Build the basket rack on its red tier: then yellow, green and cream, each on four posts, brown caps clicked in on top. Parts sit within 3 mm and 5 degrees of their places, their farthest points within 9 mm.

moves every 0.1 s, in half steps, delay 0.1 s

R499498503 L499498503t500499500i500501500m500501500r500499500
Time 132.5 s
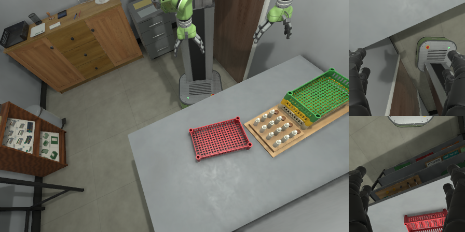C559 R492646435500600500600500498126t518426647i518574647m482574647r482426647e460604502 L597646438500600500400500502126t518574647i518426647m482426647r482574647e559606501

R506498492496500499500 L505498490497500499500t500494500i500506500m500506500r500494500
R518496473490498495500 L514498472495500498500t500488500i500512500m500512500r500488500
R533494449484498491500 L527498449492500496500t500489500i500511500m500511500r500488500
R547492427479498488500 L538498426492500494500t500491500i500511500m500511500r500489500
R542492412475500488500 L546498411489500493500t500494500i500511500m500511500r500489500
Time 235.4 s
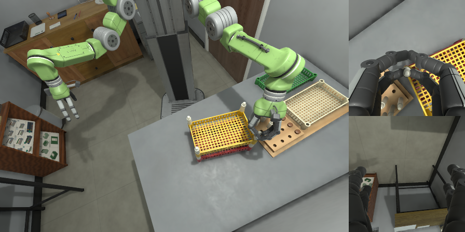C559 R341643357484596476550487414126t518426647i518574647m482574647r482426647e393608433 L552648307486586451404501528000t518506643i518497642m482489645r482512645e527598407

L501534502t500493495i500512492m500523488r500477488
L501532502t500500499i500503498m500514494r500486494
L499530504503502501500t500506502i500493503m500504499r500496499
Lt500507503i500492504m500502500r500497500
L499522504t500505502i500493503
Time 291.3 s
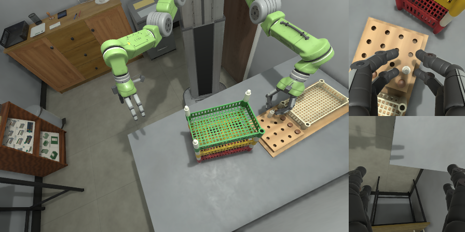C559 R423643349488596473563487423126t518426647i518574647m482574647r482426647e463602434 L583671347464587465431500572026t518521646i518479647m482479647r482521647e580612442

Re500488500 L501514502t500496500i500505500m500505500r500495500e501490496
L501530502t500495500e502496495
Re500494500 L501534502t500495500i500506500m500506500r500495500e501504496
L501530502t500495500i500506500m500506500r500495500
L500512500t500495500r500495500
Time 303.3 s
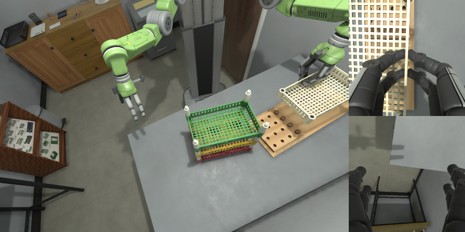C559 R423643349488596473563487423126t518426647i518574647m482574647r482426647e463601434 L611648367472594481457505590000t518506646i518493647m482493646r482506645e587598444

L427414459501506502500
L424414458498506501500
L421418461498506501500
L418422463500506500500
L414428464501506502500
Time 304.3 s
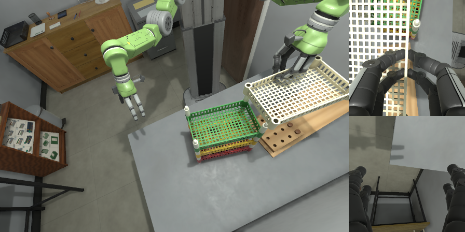C559 R423643349488596473563487423126t518426647i518574647m482574647r482426647e463601434 L567613347470594485468504595000t518506646i518493647m482493646r482506645e577581429

L387478479499508503500
L385492484498508501500
L384500489498508501500
L385510493498508501500
L390516493499508503500
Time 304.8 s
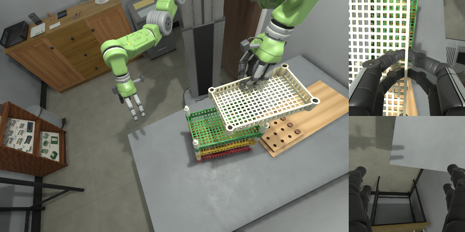C559 R423643349488596473563487423126t518426647i518574647m482574647r482426647e463601434 L537610342469594488475504597000t518506646i518493647m482493646r482506645e566578423

L406526496499508503500
L425530498
L455530498498504501500
L477524500
L492514503t500469479m500542466r500459468
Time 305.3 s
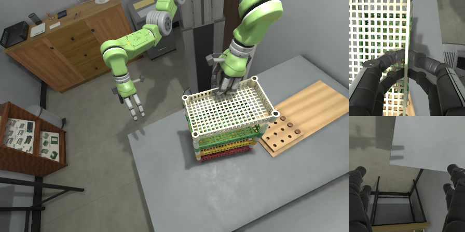C559 R422643349488596473563487423126t518426647i518574647m482574647r482426647e463601434 L517617340468594489480504598000t518506646i518493647m482493646r482506645e557580419

hold
L503498503
hold
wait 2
L503498503
L506498504
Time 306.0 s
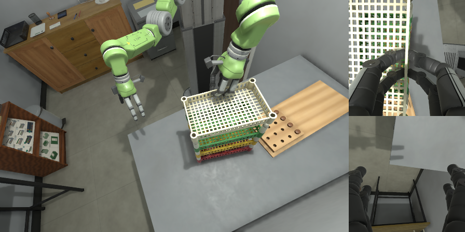C559 R422643349488596473563487423126t518426647i518574647m482574647r482426647e463601434 L516618340468594489480505598000t518506646i518493647m482493646r482506645e557581419

hold
hold
hold
L501510504498500501500
L501520504496500501500
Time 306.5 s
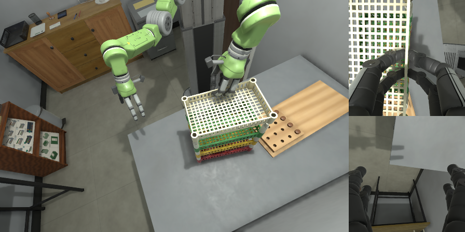C559 R423643349488596473563487423126t518426647i518574647m482574647r482426647e463601434 L517618341468594489480505598000t518506646i518493647m482493646r482506645e557581419

L501524504
L503516503
L503514503501500502500
L503510501503500501500
L501510502504500501500
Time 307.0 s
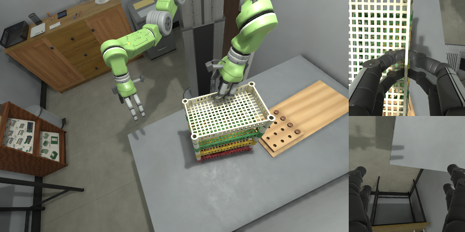C559 R423643349488596473563487423126t518426647i518574647m482574647r482426647e463601434 L517623341466593488480505598000t518506646i518493647m482493646r482506645e557584421

L501508502504500501500
hold
L503502501
hold
hold
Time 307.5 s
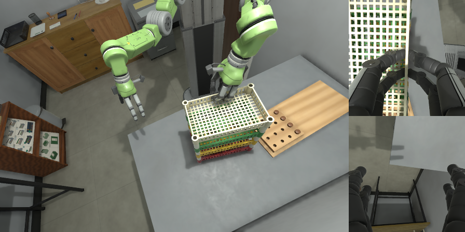C559 R423643349488596473563487423126t518426647i518574647m482574647r482426647e463601434 L517625341466594490480503598000t518506646i518493647m482493646r482506645e557584420

hold
Lt500476486i500537475m500534476r500467479
Lt500491496i500514494m500513494r500488495
Lt500501500i500500501m500500501r500500501
Li500499500m500499500r500501500
Lt500501499i500499499m500499499r500501499
Lt500501499i500498499m500498499r500501499
Lt500505499i500494499m500495499r500505499
Lt500512500i500488499m500489500r500512500
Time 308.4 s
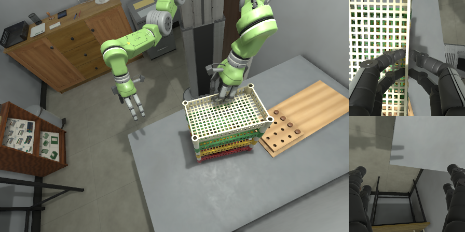C559 R422643349488596473563487423126t518426647i518574647m482574647r482426647e463601434 L517625341466594490480503598003t518510646i518490647m482490646r482510646e557584419

hold
Li500493500m500493501
hold
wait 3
L501496504
L501480504
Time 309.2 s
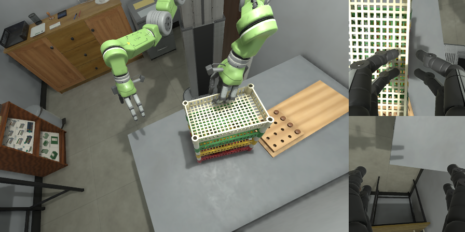C559 R423643349488596473563487423126t518426647i518574647m482574647r482426647e463601434 L517625341466594490480503598026t518521646i518479646m482480647r482521646e557584419

L503458503
L502432495
L501422485502500499500
Re499498498 L500442449503502501500e489456436
Re499496498 L498478420504502501500e487464412
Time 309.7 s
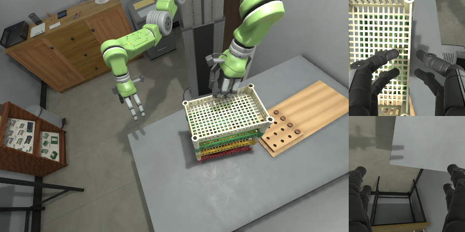C559 R423643349488596473563487423126t518426647i518574647m482574647r482426647e463601434 L517615340466594490480503598026t518521646i518479646m482480647r482521646e557577417

L500520413504502499500
L501544430502502499500
L502560461
L502554489
L503544503
